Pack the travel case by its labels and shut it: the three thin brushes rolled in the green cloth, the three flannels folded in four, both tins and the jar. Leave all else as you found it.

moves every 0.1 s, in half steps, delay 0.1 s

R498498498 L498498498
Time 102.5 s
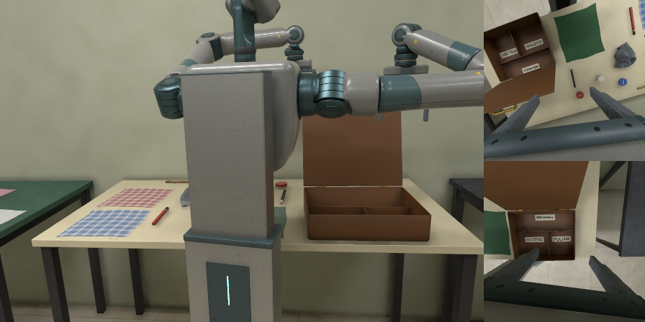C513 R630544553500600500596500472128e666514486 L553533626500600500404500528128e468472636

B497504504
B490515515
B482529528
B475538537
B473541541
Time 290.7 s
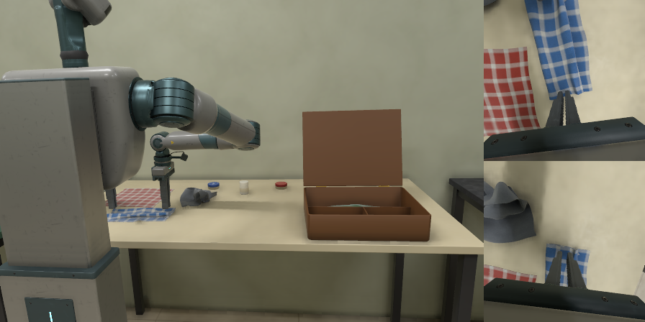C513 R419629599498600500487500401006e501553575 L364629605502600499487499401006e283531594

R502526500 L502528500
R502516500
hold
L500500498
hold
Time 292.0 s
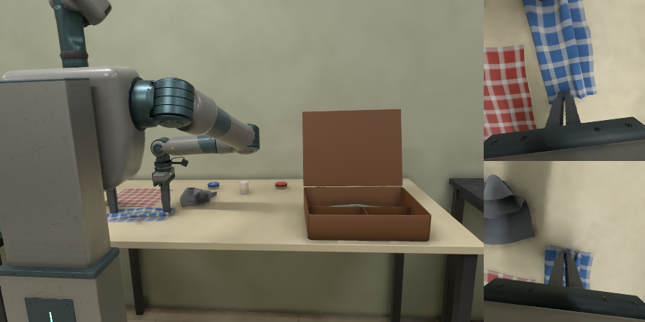C513 R419634600498600500488500401006e501556574 L364634605502600500487500401006e284535594

R502500504 L503504506
R503500510 L503504510
R501498512 L503504512500500500507
R502500514 L502504514
R502500514 L502502514
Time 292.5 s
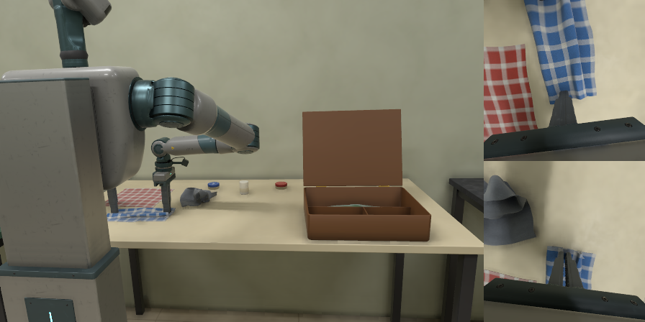C513 R419634601498600500488500401006e500556575 L364634606502600500487500401003e285535594

R502500514500500500497 L502502516
R502498514 L504502516
R504498514500500500507 L504502514
R504500514 L504502514
R504500514 L504502514
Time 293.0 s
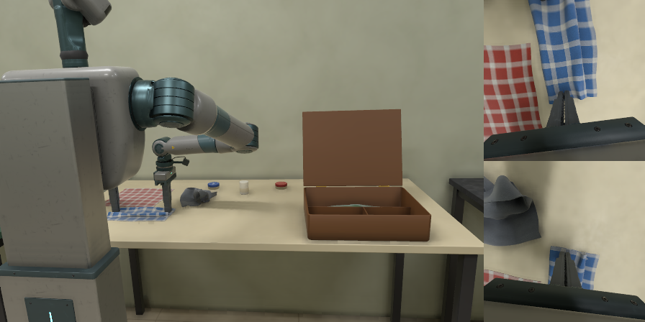C513 R419634604498600500488500401004e500556575 L364634610502600499488500401004e286535595

R502500514 L504502514
R502498514 L504500514
R502500514 L502502516
R501500512 L502502514
hold
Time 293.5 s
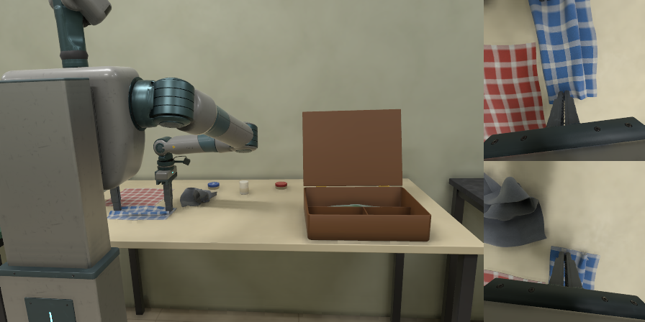C513 R420634608498600500488500401004e499555576 L365634613502600499488500401004e287535595

hold
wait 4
R502500496 L500502496
R501500490 L499502492
R500500486 L498502486
R498500484 L498502482
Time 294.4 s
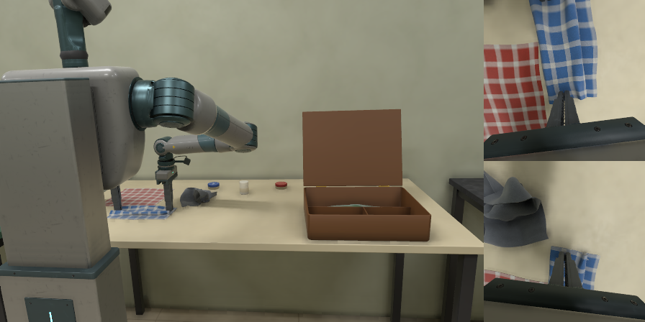C513 R420634608498600500488500401004e499555576 L365634614502600500487500401004e287535596

R498500484 L498502480
R498500484 L498502482
R498500482 L498502482
R498500482 L498502482
R498500482 L500502480
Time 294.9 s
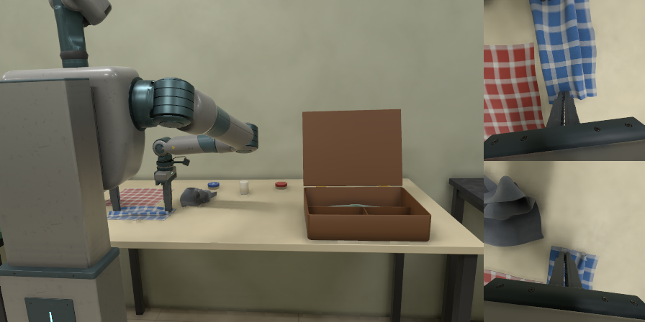C513 R419634605498600500488500401004e500556575 L364634611502600500488500401004e286535595

R500500484 L500502480
R500500484 L498502480
R500500484 L498502482
R498500486 L498502484
R499500490
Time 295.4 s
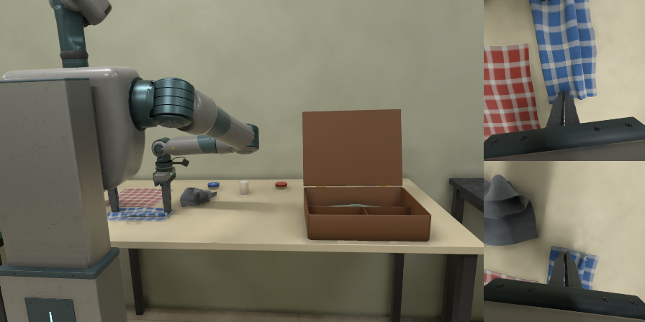C513 R419634602498600500488500401004e500556575 L364634608502600500487500401004e285536594

hold
hold
hold
R500486498500500502505 L500488496500500500505
R500472502500500502513 L500474500500500500513
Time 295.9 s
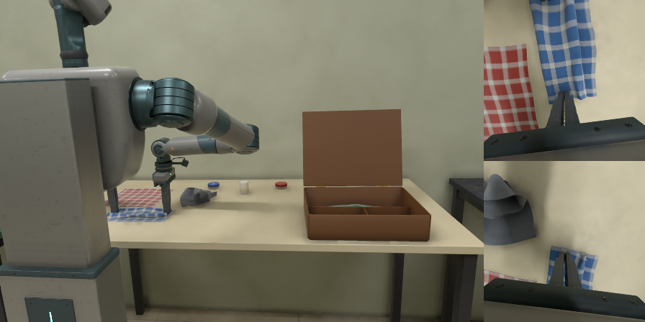C513 R419634601498600500488500401004e500557575 L364634607502600500487500401005e285536594

R503464512 L501466512
R506468521500500500505 L503468524500500500506
R507480527 L504480532
R507490529500500500504 L504490536498500500503
R505496526 L504496532
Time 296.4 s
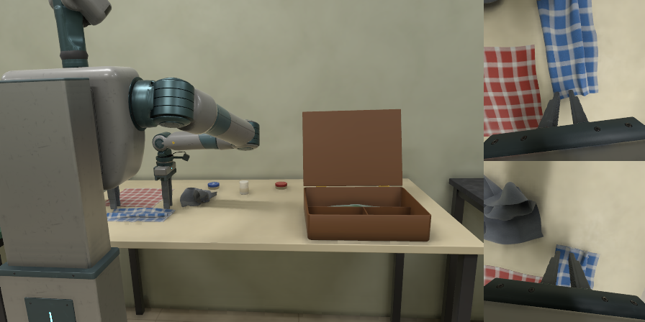C513 R420629605498600500488500401026e501553576 L364629612502600499487500401026e285533595

R504498520 L503496526
R503498512
L501498506
hold
hold
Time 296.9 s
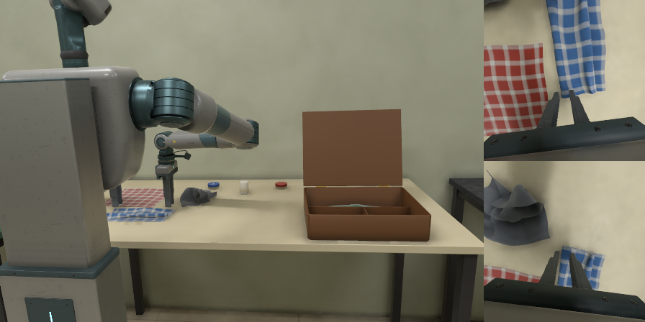C513 R420629608498600500488500401026e500553576 L364629615502600499487499401026e286532595

L502498498
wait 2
R502508498 L502506498
R502514498 L502514498502500502500
R502520498 L504518498
R502518498500502498500 L504516500
R502516498 L504514500
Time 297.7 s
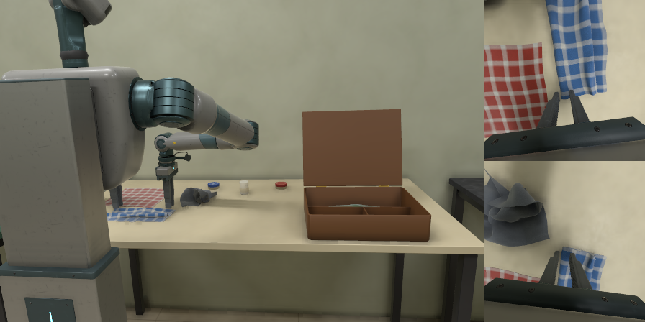C513 R421631609498600500488500401026e500554576 L365631615501600500487500401026e287534596

R500514498 L502512500
R500508498500500500500
hold
hold
hold
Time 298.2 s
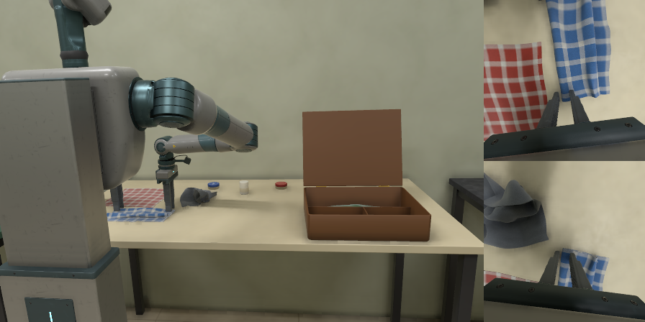C513 R421634609499600500487500401026e499555576 L365634616501600500487500401026e288535596

hold
L500500498
R500500498 L500502498
L500504498
L502504498
R502500498 L502504498
R502500496500500500496 L502504496502500500496
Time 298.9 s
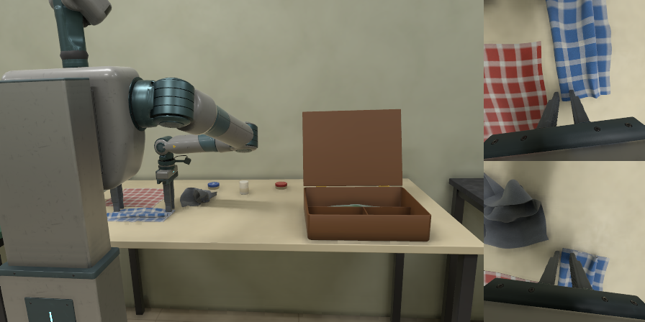C513 R421634609499600500487500401026e499555576 L365634615501600500487500401026e288536596

R501500494 L500506496
R499500494500500500493 L499506494500500500493
R499500494 L499504494
R499500494500500500494 L499502494500500500494
R499500494 L499502492
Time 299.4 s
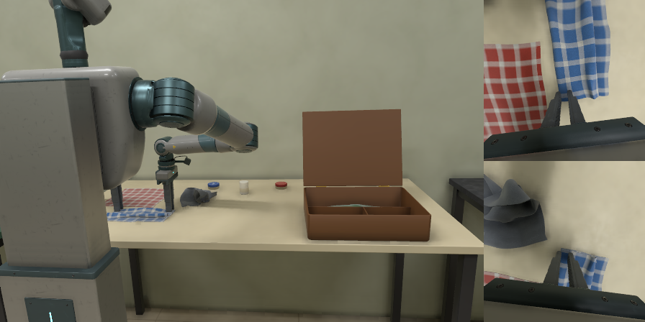C513 R421634608499600500487500401011e499556576 L365634615501600500487500401012e288536596

R501500494500500500497 L499502492502500500497
R501500492 L499504490
R501500492500500500497 L499504490500500500497
R499500492 L499502490
R499500494 L499502492
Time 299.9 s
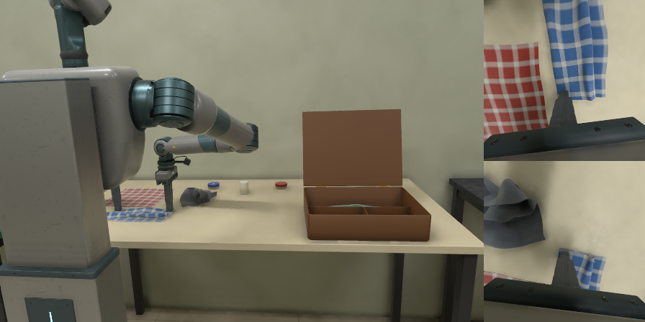C513 R420634607499600500487500401000e500556575 L365634614501600501487501401000e287536595

R499500494 L499502490
R499500494
L499504492
hold
hold
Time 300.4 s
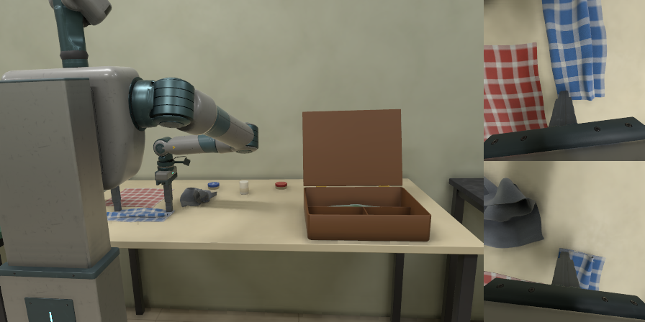C513 R420634606499600500487500401000e500556575 L365634613501600501487501401000e287536595

L500502496
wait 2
R500484496500500500508 L499486494500500500508
R499466492502500502519 L499468490498500500519
R498454478 L498456478
R494454462502498502516 L498454462500498498516
R492470445502498500500 L496468444
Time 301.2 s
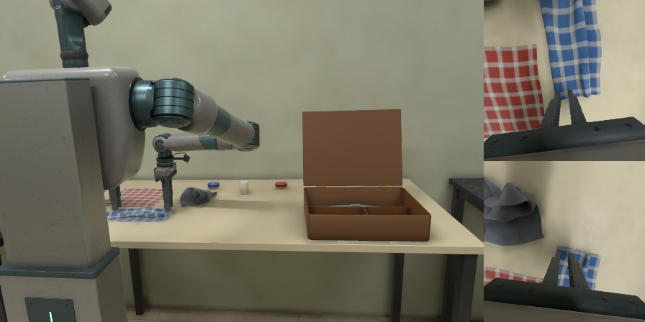C513 R420628603498600501487501401035e501554575 L365629610502600500488500401035e285533595

R489484435502500500510 L493484434502500500510
R489500435 L493498434
R490510443 L496510442502500500500
R493522458500500500500 L497520458
R497530476 L497530476
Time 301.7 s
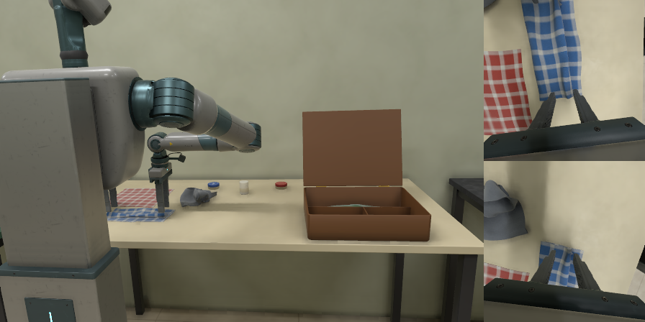C513 R418628592498600502487502401045e502555574 L363628599502600501488502401045e282534593

R499532488 L499532488e504516500
R501528494500500500504 L500528496500500500504
R500518498 L502518496
R500506498500500500497
R500500498 L502500498500500500497
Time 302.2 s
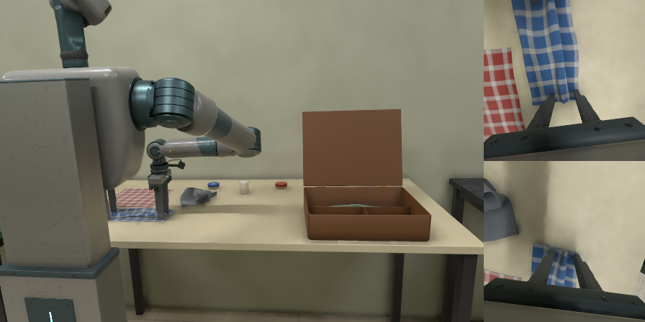C513 R417633590498600502487502401049e502559573 L363634597502600501488502401049e282538592

hold
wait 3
R502500498 L500500498
R502502498 L500504498
R500504498 L500506498
R500504498 L502508498
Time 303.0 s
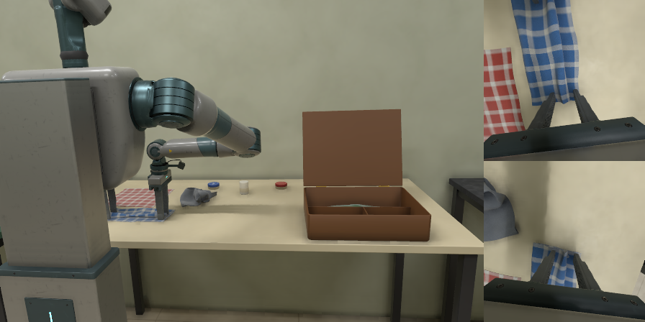C513 R417634590498600502487502401046e502559573 L363634597502600501488502401046e282538592

R500504498 L502508498
R502504498
R502504500500500500505 L502508498500500500505
R500504502 L502506502
R500504504500500500508 L500506502500500500506
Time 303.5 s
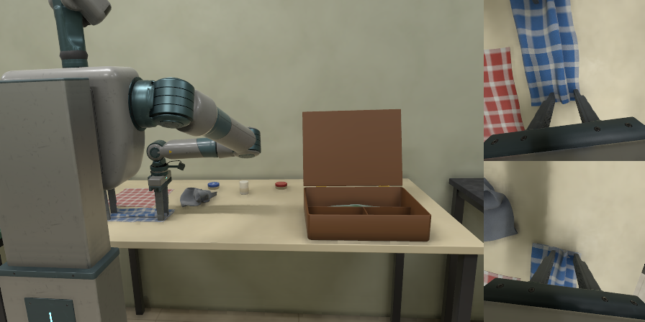C513 R417634590498600502487502401048e501560573 L363634597502600501488502401051e282538592

R501504506 L500506504
R503502506500500500505 L500506504500500500505
R503502508 L501506508
R503504508502500500505 L501504508500500500505
R503504508 L501504508
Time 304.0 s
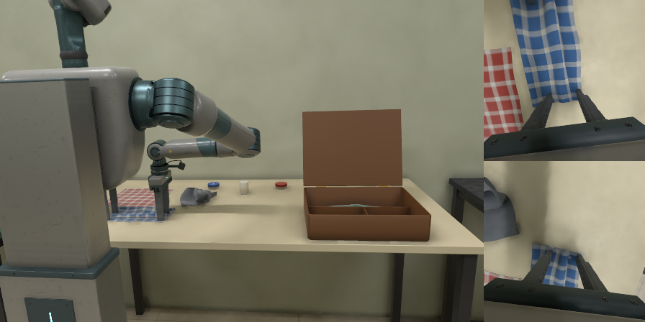C513 R417634591498600502487502401066e501559573 L363634598502600501488501401066e283538592

R503502508502500500505 L501506506502500500505
R503502508 L503506506
R503504508500500500505 L503506506500500500506
R503504508 L501506508
R503502508502500500505 L501504508500500500505
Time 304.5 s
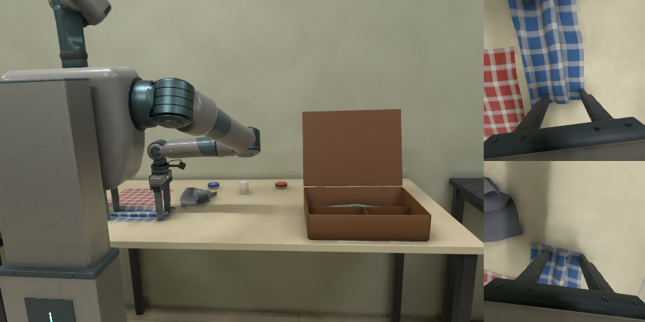C513 R418634593498600502488501401076e501559573 L364634599502600501488501401077e283538593

R503502508 L501506508
R503504508502500500505 L501506506502500500505
R503504508 L501506506
L500506504
R502502504
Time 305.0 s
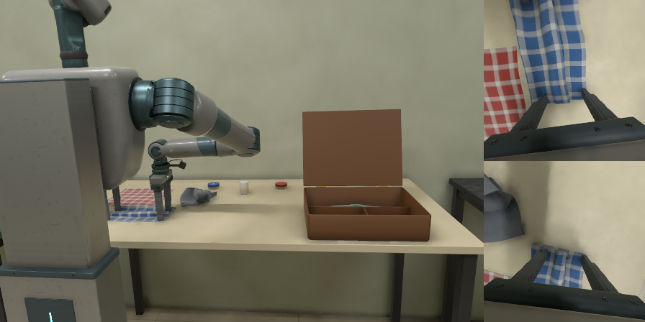C513 R418634594498600502488501401086e501559573 L364634601502600501488501401086e283538593

hold
hold
hold
R502502502502500500504 L500506502502500500504
R502504504
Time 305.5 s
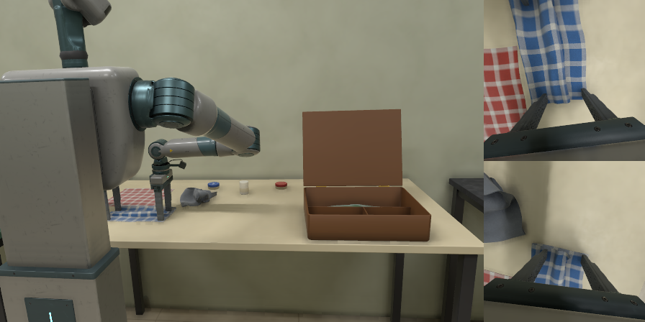C513 R418634594498600502488501401086e501559573 L364634601502600501488501401087e283538593

R502504504500500500505 L500506502500500500505
R503504506 L500506504
R503504506502500500504 L500506504502500500504
R503502506 L501506506
R503504506502500500505 L501506506502500500504
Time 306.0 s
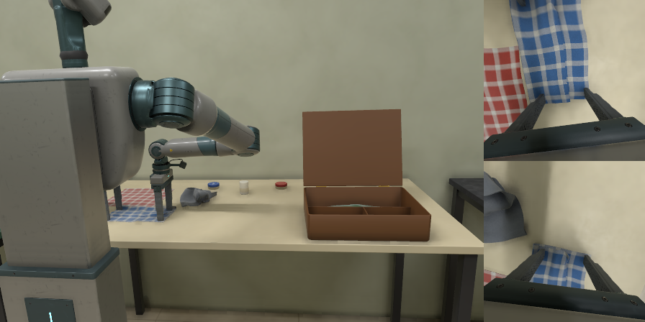C513 R418634596498600501488501401099e501559574 L364634602502600501488501401099e284538593

R503504506 L501506508
R503504506502500500497 L501506506
hold
hold
hold
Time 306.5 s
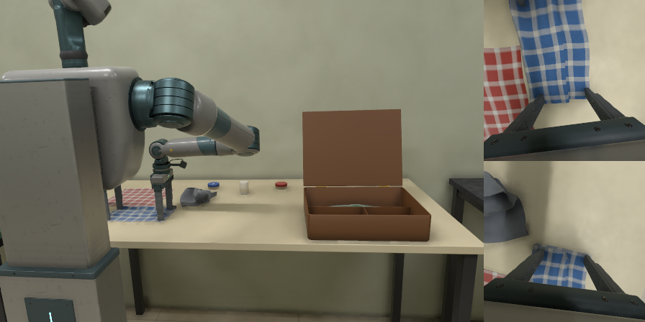C513 R418634597498600501488501401101e501558574 L364634603502600501488501401103e284538593

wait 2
R502502500502502500497 L500506500502500498494
R502502498 L500506498
R502502496502500500495 L499504494502500500497
R501504494 L499504492
R501504492502500500496 L499506492500500500495
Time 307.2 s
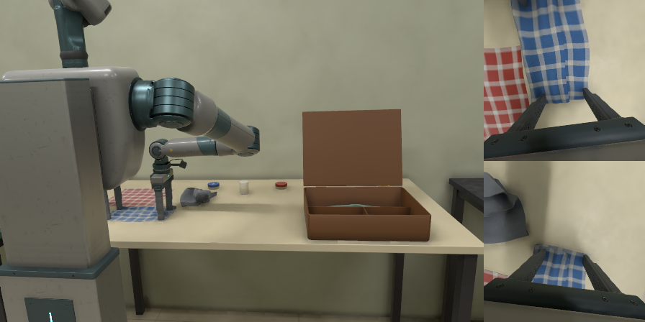C513 R418634597498600502487501401093e501558574 L364634603502600501488501401094e284538593

R501502490 L499506490
R501502490500500500496 L499504490500500500497
L499504488
R501504492500500500496 L499506490502500500495
R501502492 L499506490
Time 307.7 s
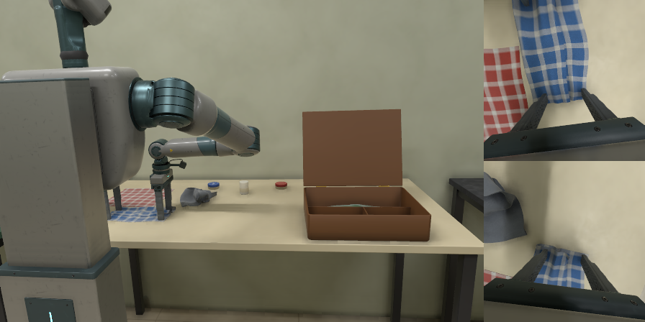C513 R418634595498600502488501401085e501559573 L364634602502600501487501401086e283538593

R501502490502500500496 L499506490500498500496
R501504490 L499504490
R501504492500500500496 L499504490500500500496
R501504492 L499506488
R501502492500500500496 L499506488500500500496
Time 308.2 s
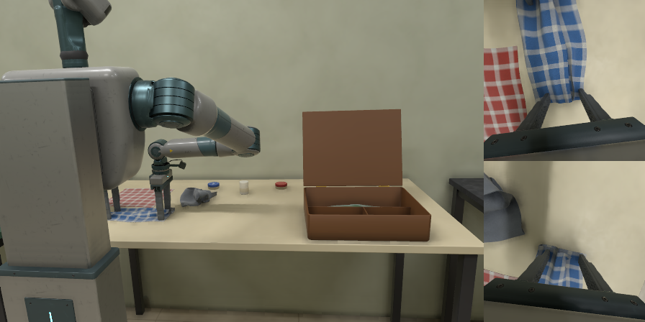C513 R418634594498600502488502401073e501559573 L364634601502600501488501401073e283538593

R501502490
R501502490502500500496 L499504490500500500496
R501504490 L499504490
R501504492500500500495 L499504490500500500496
R501504492 L499506490
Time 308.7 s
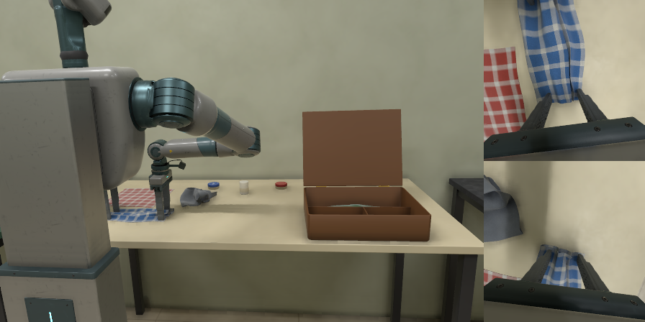C513 R418634593498600502488502401065e501559573 L364634600502600501488501401065e283538592

R501502492 L499506490
hold
hold
hold
R502502498500500500505 L500504496500500500504
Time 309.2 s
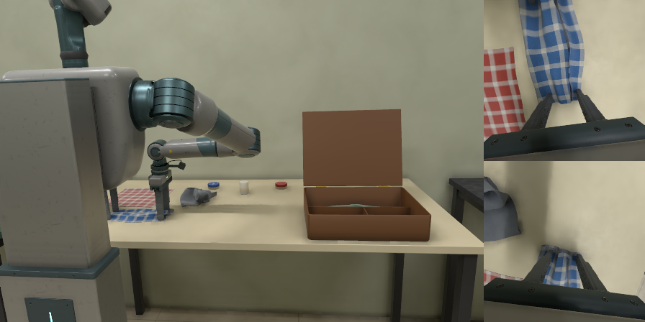C513 R418634592498600502488502401060e501559573 L364634599502600501488501401061e282539592

hold
hold
R502502498500502500496 L500504496500500500497
hold
hold
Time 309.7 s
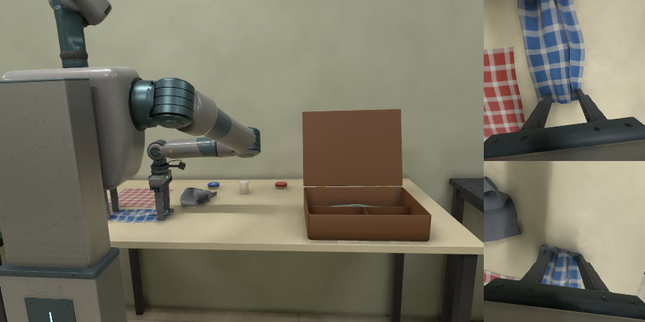C513 R418634592498600502488502401061e501559573 L364634599502600501488501401062e282539592

hold
R502504500500500500507 L500506498500500500506
R502504502 L500506502
R502504504500500500505 L500506504500500500506
R503502508 L501506506
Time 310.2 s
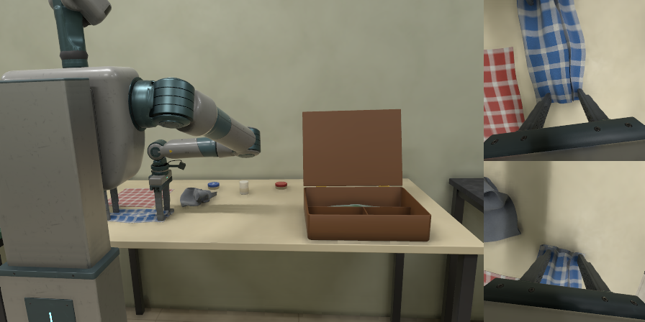C513 R418634592498600502487501401073e501559573 L364634599502600501488501401073e282539592

R503504508502500500506 L501504508500500500506
R501504510 L501506510
R501502510502500500505 L501506508502500500505
R503502510 L501504508
R503504508502500500506 L501504508502500500506
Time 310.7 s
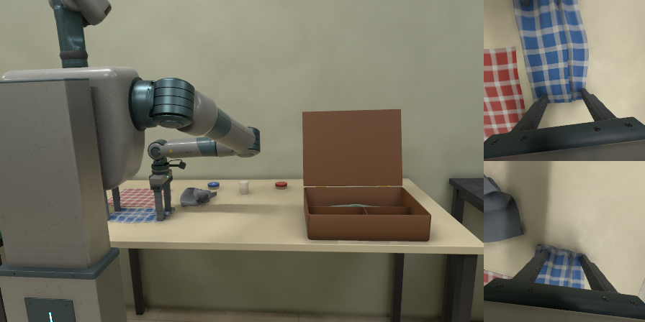C513 R418634594498600502488501401084e501559573 L364634600502600501488501401084e283538592

R503502508 L501506510
R503502510502500500505 L501506508500500500505
R503502510 L501504508
R503504510502500500506 L501504508502500500506
R503504510 L501504510
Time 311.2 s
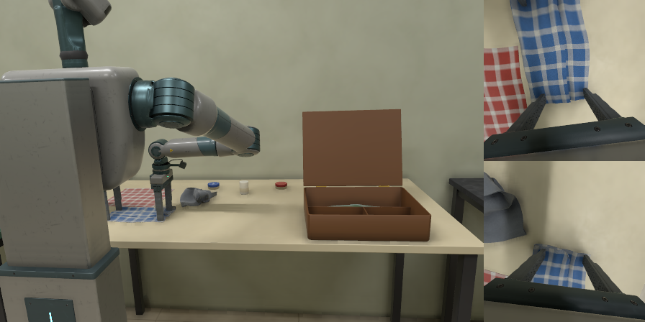C513 R418634595498600502488501401101e501559573 L364634602502600501488501401101e283538593

R503502508
L501506506
hold
hold
hold
R502490500500500500494 L502492500500500500494
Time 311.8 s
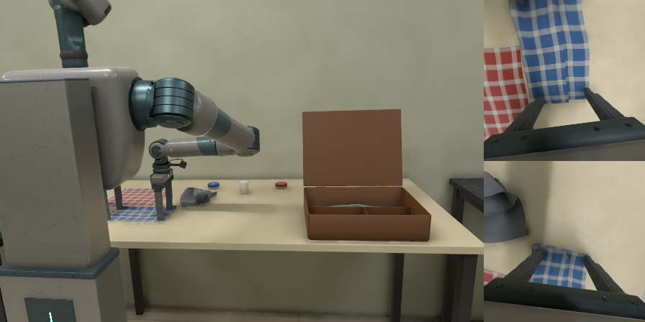C513 R418634596498600502488501401101e501558574 L364634603502600501488501401102e283538593

R502478498 L502480498
R500472484498500500493 L500474486500500500493
R500474468 L497474470
R499484456500500500493 L493482458500500500493
R497492456 L495492456
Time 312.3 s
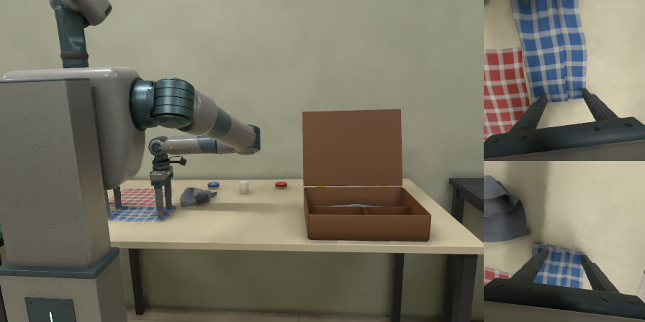C513 R418631595498600501488500401088e501557574 L364631602502600500488501401089e283537593

R496502462500500500493 L496502460500500500493
R497510470 L496510468
R498514478498500500493 L498514480500500500493
R501516488 L499516488
R501512494500500500493 L499510494500500500493
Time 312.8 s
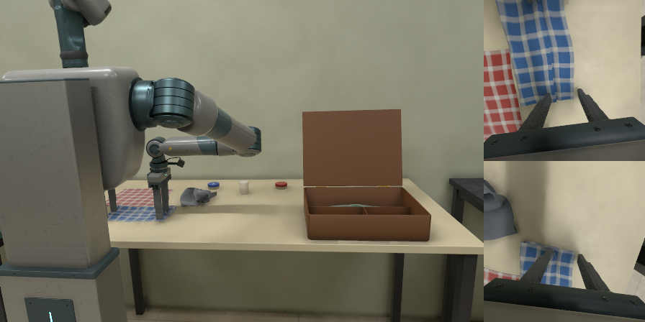C513 R417631587498600501488501401067e502559573 L363632594502600500488501401068e281538591

R502506498
R500500498500500500493 L502500498500500500493
hold
R500498498500500500493 L502500498500500500493
hold
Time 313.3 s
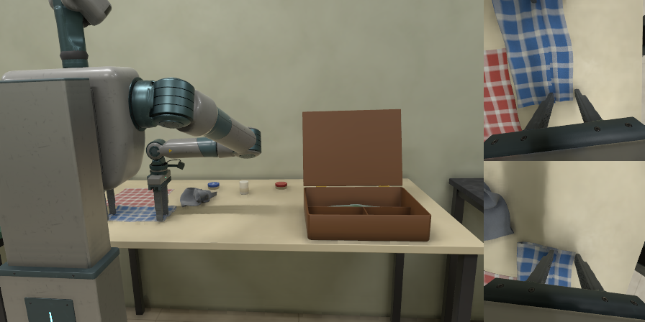C513 R417633587498600500488500401053e502560572 L363633594502600500488501401054e281539591

R502500498502500500493 L500498498500500500493
L500498498
R502500498500500500493 L500498498500500500493
R500500496 L500498500
R498502496500502500500 L498500500500500502500
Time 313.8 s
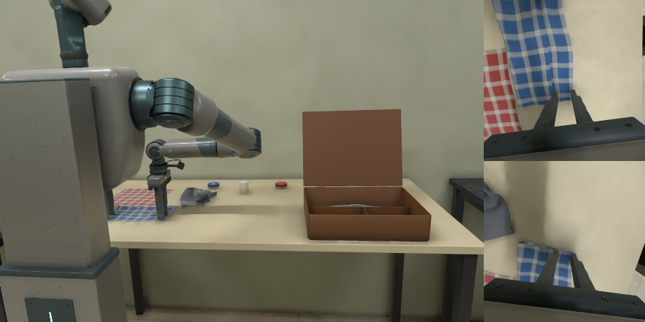C513 R417633587498600501488501401032e502560572 L363633594502600500488501401033e281539591

hold
hold
R500500496
L500498498
hold
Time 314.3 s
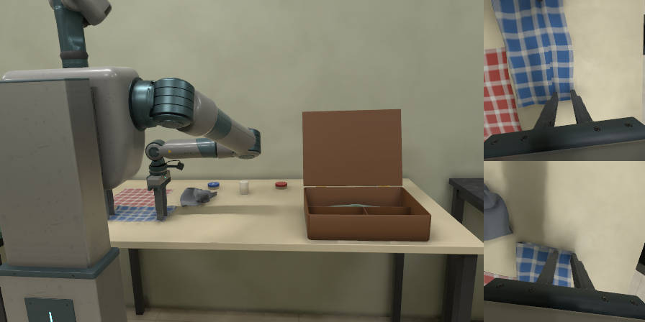C513 R417634587498600501487501401032e501560572 L362634594501600500488500401033e281539591

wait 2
R502500498 L500502498
R502502498 L500504498
R502504498 L500508498
L502508498
R500502500 L502510498
